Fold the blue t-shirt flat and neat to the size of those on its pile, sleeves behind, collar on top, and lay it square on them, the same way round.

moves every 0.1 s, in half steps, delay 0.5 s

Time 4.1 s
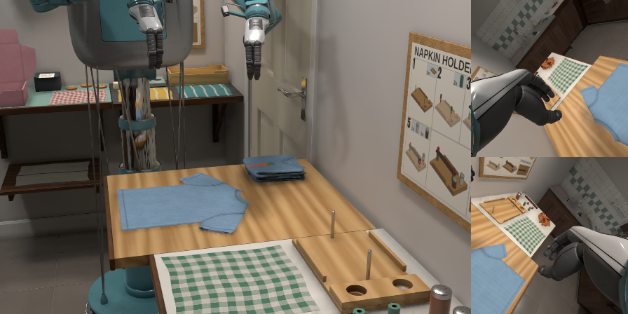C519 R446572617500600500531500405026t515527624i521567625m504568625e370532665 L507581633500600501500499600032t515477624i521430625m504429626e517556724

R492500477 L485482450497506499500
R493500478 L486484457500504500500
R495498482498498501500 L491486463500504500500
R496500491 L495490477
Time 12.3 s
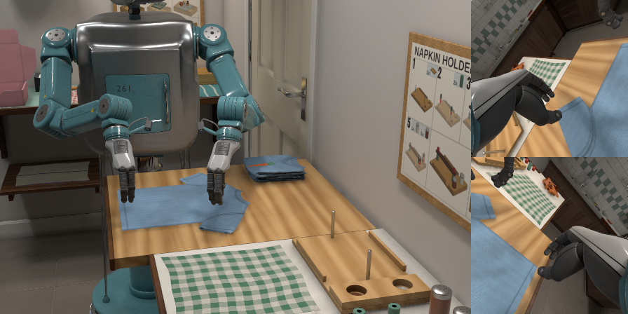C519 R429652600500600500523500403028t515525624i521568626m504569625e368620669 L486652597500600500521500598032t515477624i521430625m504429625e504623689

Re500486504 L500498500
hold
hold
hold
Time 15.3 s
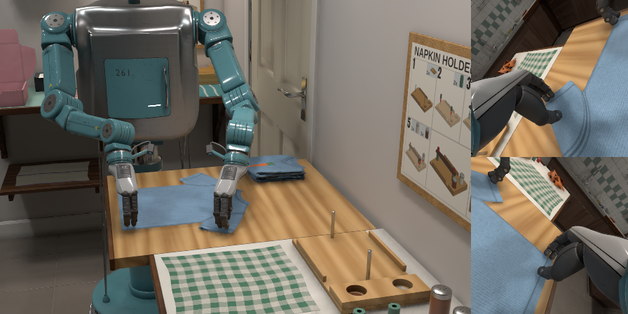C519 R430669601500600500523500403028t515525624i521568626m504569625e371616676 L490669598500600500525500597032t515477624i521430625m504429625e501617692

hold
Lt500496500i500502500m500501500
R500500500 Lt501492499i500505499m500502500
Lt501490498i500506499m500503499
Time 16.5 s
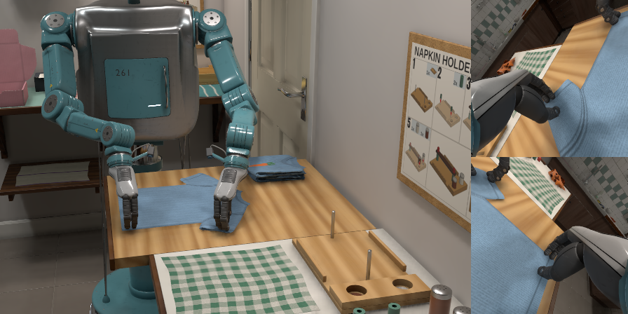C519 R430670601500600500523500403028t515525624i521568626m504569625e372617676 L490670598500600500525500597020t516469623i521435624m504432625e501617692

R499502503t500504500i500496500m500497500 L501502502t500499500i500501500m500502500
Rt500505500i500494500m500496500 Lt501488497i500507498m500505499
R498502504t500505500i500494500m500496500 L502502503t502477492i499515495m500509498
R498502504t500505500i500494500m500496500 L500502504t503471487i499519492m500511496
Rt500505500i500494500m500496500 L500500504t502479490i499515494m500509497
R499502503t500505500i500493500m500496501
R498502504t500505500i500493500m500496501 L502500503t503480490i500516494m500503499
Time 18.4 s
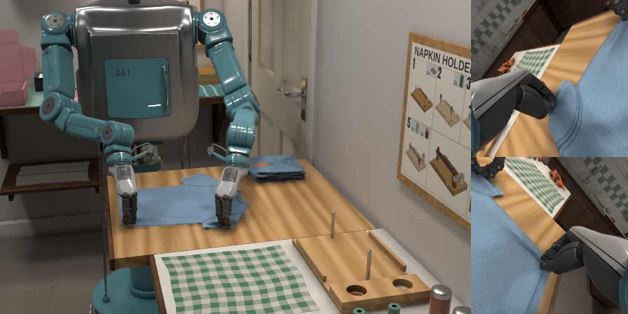C519 R429670604500600500523500403000t515537626i522550626m504550626e370618677 L490670601500600500525500597000t513454620i520444624m504445624e502619695

L500502500i498520490m501510495
Lt505476487
R500502500 L500500500
R500498500499500498500 L499494503498500501500
R498496501 L499488506497498499500
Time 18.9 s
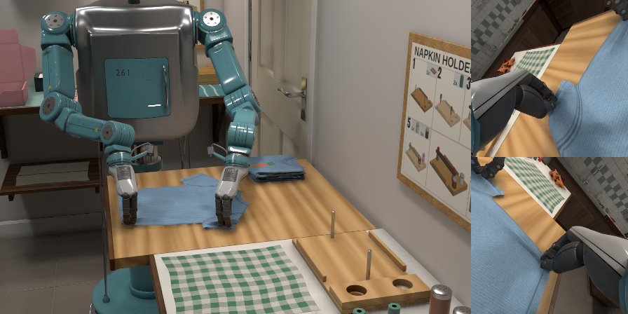C519 R429670604500600500523500403000t515539625i522550626m504549625e370619677 L490670601500600500525500597000t513454621i521446625m503446624e502619695

R499492503497500499500 L500482507497496499500
R499490503496500500500 L498478508497496502500
R499488503 L497478507497496502500
R498488504497500499500 L498478508496496500500
R498488504496500498500 L498478508497494499500
R498490504 L500480507498496501500
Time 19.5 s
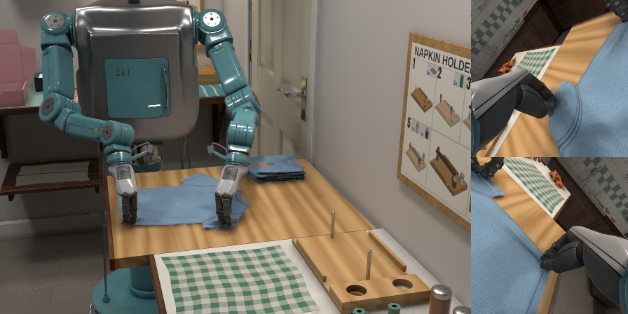C519 R429670604500600499523499403000t515539625i522550626m504549625e369619678 L490669602500600499524501597000t513454621i520445625m503446624e503620697

R499492503497500499500 L499482506498496501500
R501494502 L498488504
L499494503
L500498500
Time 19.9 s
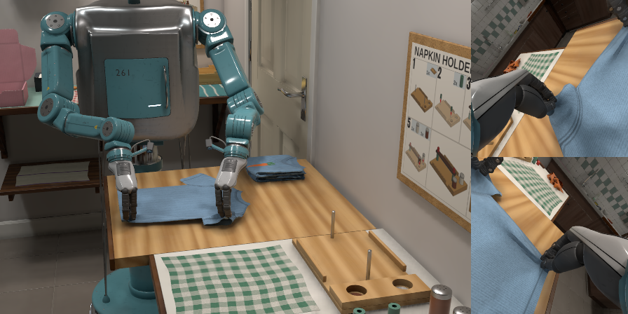C519 R429667605500600497523497403000t515539625i522550626m504549625e367620678 L490664603500600496521504598000t513454621i520445625m503446624e505622700

hold
hold
hold
hold
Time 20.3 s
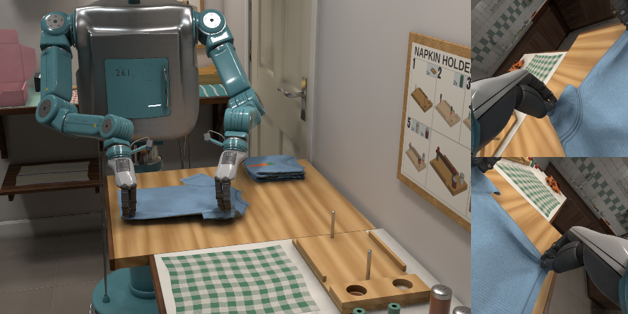C519 R429666606501600495523495403000t515539625i522550626m504549625e366621679 L490661604499600495519505598000t513454621i520446625m503446624e506622701

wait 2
R498500501 L498494504498496501500
R498498504497500499500 L498488508497492499500
R499498506 L499486513497490499500
R499496506497500499500 L497484514498490501500
R497496507497500499500 L496484517498490501500
R497498507494500499500 L495484518497488499500
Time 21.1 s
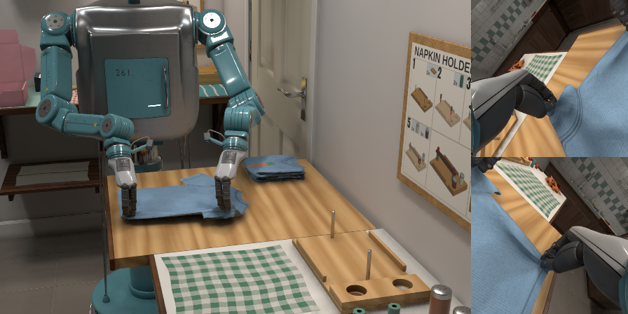C519 R429666605501600495523495403000t515539625i522550626m504549625e366621679 L489660604499600495518505598000t513453621i520446625m503446624e506623701

R498498508 L494486523497486499500
R498496508496500498500 L493486526497484499500
R498496508494500499500 L492488529497482499500
R498498511494500499500 L490490533494478499500
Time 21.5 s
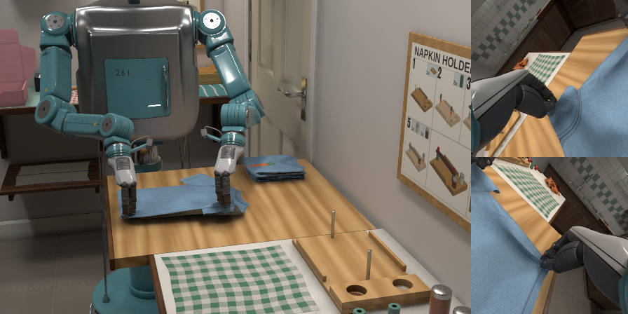C519 R428665606501600493523493403000t515539625i522550626m504549625e365622680 L489657607499600493511507599000t513453621i520446625m503446624e506625704

R498498511494500499500 L489490538493476500500
R498496511492500498500 L488492544493476500500
R497498514492500498500e484506508 L488496544494476499500
R496500512493500500500e484506508 L488498544494476499500
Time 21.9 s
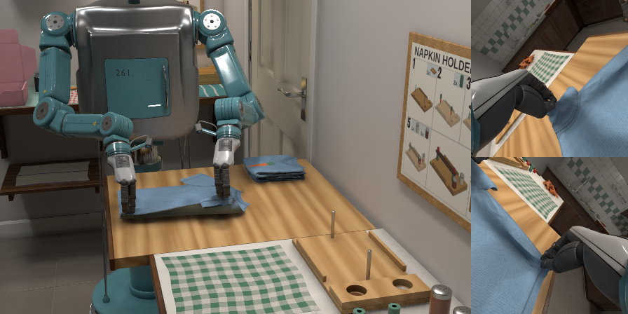C519 R428664608503599490523489403000t515539625i522550626m504549625e363624681 L488654612500600491501509600000t513453621i520446625m503446624e505628709

R498500511494500499500 L488502541493478497500i499520490
R499502513493500497500 L490508540493482497500
R497502514493500497500 L491512537493484497500
R496502512493500500500 L489514535493484497500
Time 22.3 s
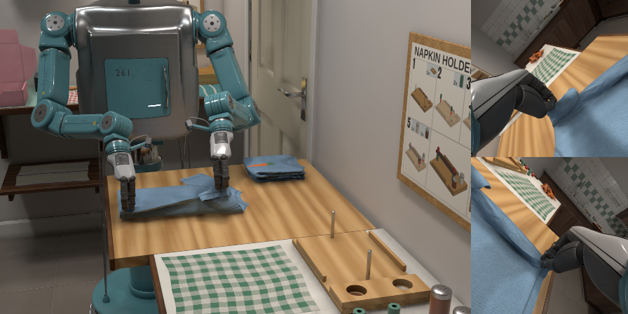C519 R428664610504599485523484404000t515540625i522550626m504549625e360626684 L485652620502599486483514598000t513453621i520446625m503446624e502633716

R498504511493500500500 L490516533493484497500
R499504510493500497500 L491516530494486499500
R498504508493500497500 L493516526496488498500
R497504507494500499500 L494516523495490496500
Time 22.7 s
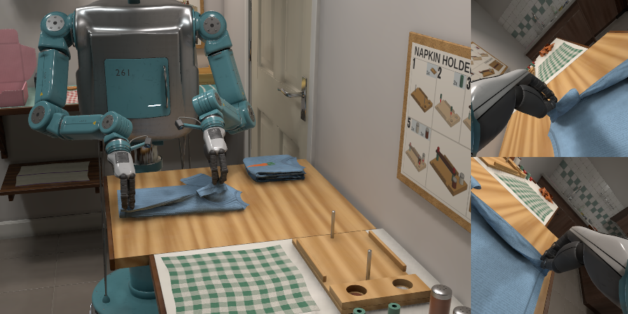C519 R427664613505598480522479405000t515540625i522550626m504549625e357628686 L483653629506598482469519593000t514453621i522447625m503446624e498638725

R497504507494500499500 L494518520495492496500
R497504507494500499500 L495516518496492498500
R499504506 L497514514496494498500
R500504504497500499500 L496514512496494498500
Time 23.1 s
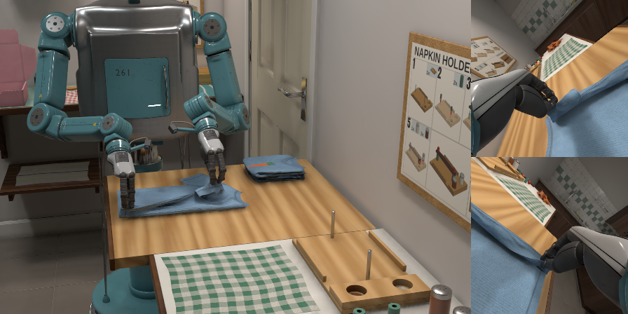C519 R427664615506597475522474406000t514540625i522550626m504549625e355630689 L481656635509597478460524588000t514453621i523447625m503446624e494641732

hold
L499504503
hold
hold
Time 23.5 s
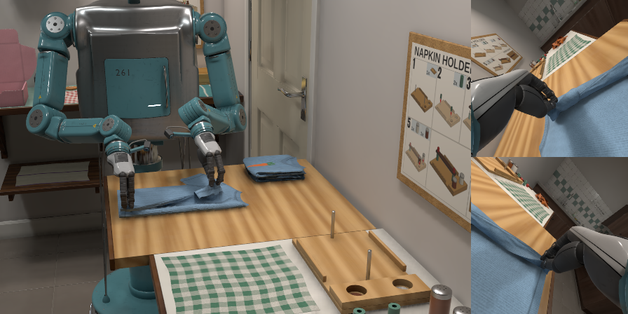C519 R426665616507595471522470407000t514540625i522550626m504549625e354631691 L481659639513596475455528585000t514453621i523447624m503446624e492642737

hold
L500504500
R499502498 L499508498
R499504498 L499510498500498500500
R499506498 L499512498
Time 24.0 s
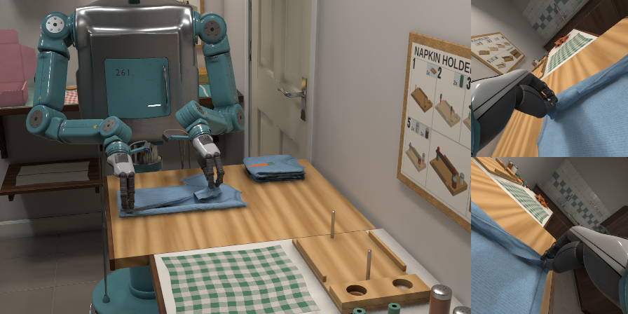C519 R426665616507595470522469407000t514540625i522550626m504549625e354631691 L480661641514596474453529583000t514453621i523447624m503446624e491642738

R502506499 L500514500499498498500
R502506499 L502514499497498499500
L502514499497496499500
R499504498 L500514500e502500499
R501504497 L499512498
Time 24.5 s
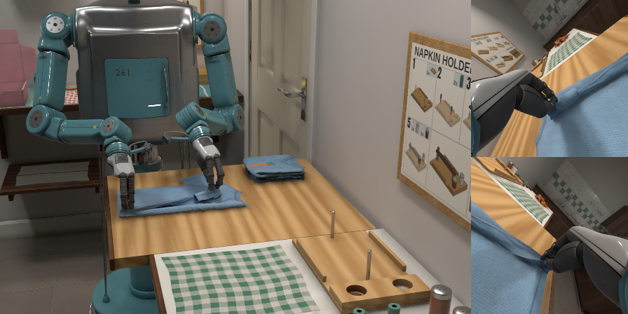C519 R426666616507595470522469407000t514540625i522550626m504549625e354631691 L480662640515596474453529583000t514453621i523447624m503446624e490642738

R501504497 L501508497
L500504500
L500502500500498500500
hold
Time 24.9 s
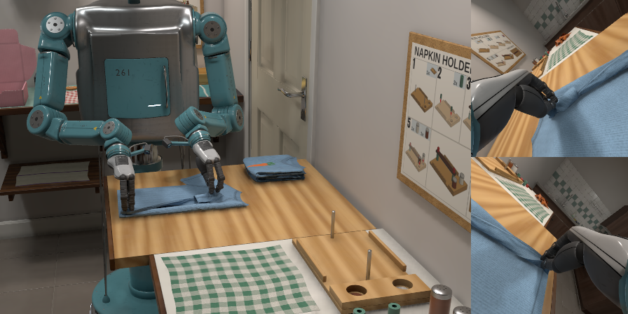C519 R426667616507595470522469407000t514540625i522550626m504549625e354631691 L480666640516595474451531582000t514453621i523447624m503446624e490642739

L500500500
hold
L500498500
R500498500 L501492497500502500500
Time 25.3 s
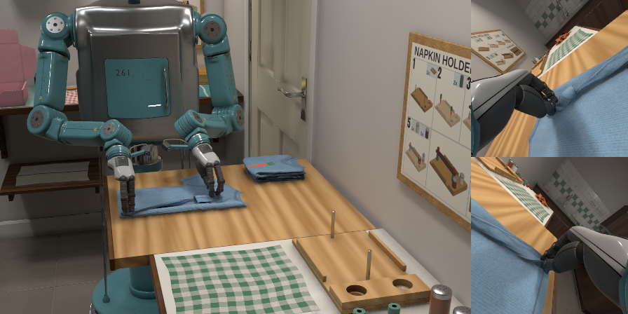C519 R426668616507595470522469407000t514540625i522550626m504549625e355631691 L480667640516595474451531582000t514453621i523447624m503446624e490642739

R501496497 L502488492
L503484491
R502496496503500501500 L502486489500502500500
R501498494 L502488489
R502498492503500501500 L503490486
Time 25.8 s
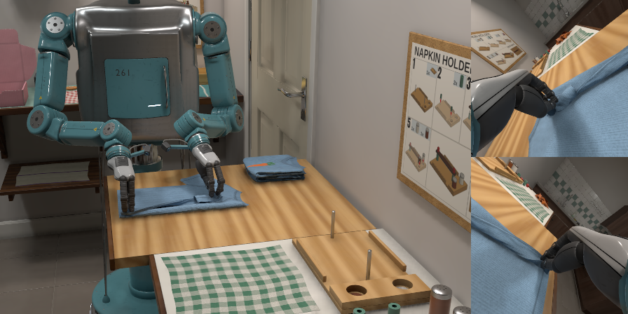C519 R426668616507595470522469407000t514540625i522550626m504549625e355631691 L480667640516595474450531581000t514453621i523447624m503446624e490642739

R502500492503500501500 L505492482500502500500
R502498492504500500500 L504496483
R503500493506500501500 L504498488500502500500
R501500494 L502502492
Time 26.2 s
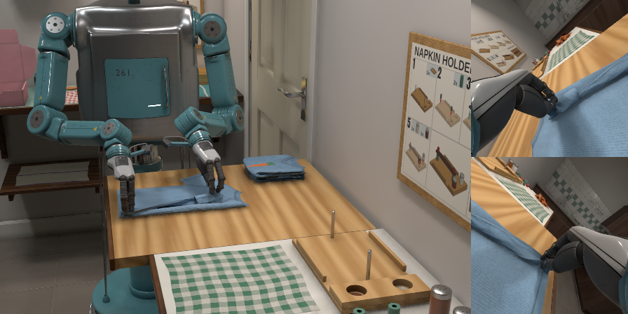C519 R426667615507595471522470407000t514540625i522550626m504549625e355631690 L481664638516595473452531582000t514453621i523447624m503446624e491642736

R501502497503500501500 L502506496
R500502500 L500510500
R501502502 L499514503
R499504503501500502500 L499516503
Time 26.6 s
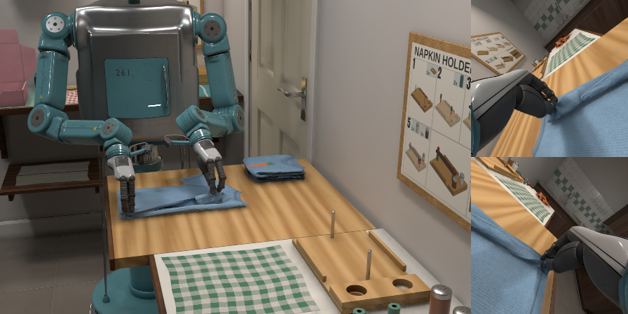C519 R427667613506596474522473406000t514540625i522550626m504549625e357630689 L481662635515595473453531583000t514453621i523447624m503446624e491642733

L499514503
R500504500 L499510503
R500502500502500499500 L498506501
hold
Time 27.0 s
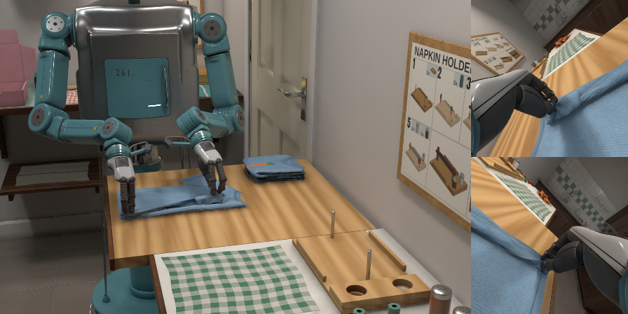C519 R427667613506597475522475406000t514540625i522550626m504549625e357629688 L482664634515595473453531583000t514453621i523447624m503446624e491642734

hold
hold
R500498500504500502500 L499496503503502501500
R500498500508500502500 L499490506505502504500
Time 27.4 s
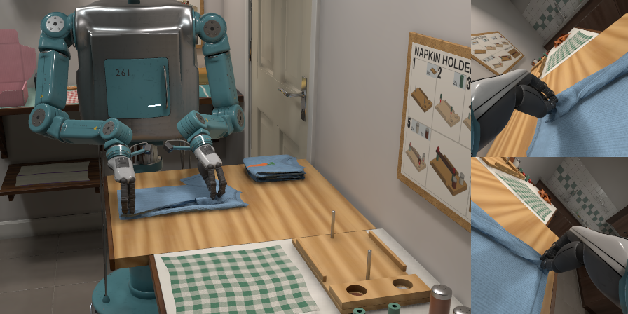C519 R427668613505597476522475406000t514540625i522550626m504549625e357629688 L482666634515595473453531583000t514453621i523447624m503446624e491642735

R500496500511500502500 L499488510509500506500
R498496501514500503500 L499490513512498507500
R499498503515500505500 L499494513513500506500
R499500503515500505500 L497498514514500507500
R499498503515500505500 L498502516514500507500e511496491
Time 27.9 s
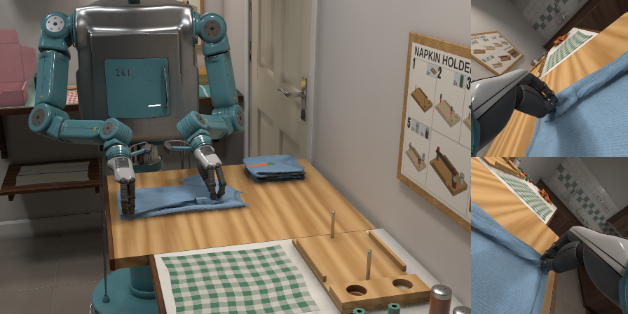C519 R427667613505597478522478405000t514540625i522550626m504549625e358629687 L481666635514596474454529584000t514453621i523447624m503446624e491642734

R499498506516500502500 L495504515514500507500e517494489
R499500506514500503500 L497508514514500507500
R499502503511500502500 L498508511512500507500
R499502503
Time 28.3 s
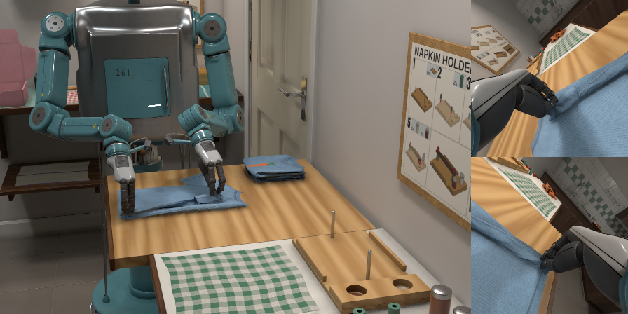C519 R427667614502599488523488403000t514540625i522550626m504549625e359627685 L481665638510598482452520585000t514453621i523447624m503446624e491642733

hold
hold
hold
R498500501t505535482i496477488m501491495 L499502503t505479489i497517491m502509496
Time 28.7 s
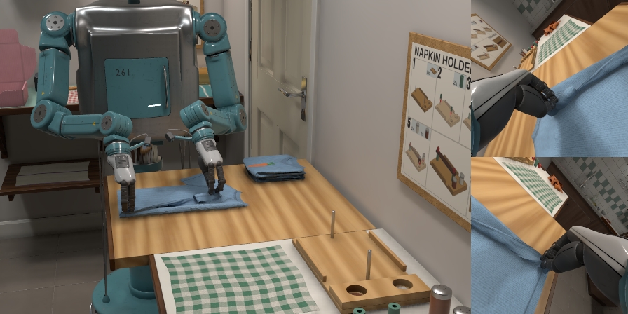C519 R426667616500600498523498403000t514540625i522550626m504549625e361625683 L480666641504600492451509587000t514453621i523447624m503446624e493641732

R498500504t503520491i498492496m501500498 L499502506t503492496i498507496m502501498
R499500506t501497498i499509500m500513500 L497502507t501512502i499492500m501491500
R498500508t501485500i499516501m500518501 L496500505t501522504i499486501m500487501
Rt502482500i500519500m500517501 L496500505t502524504i499485501m500488501
R499500506i500512499m500509500 L496500505t501514502i499491501m500494501
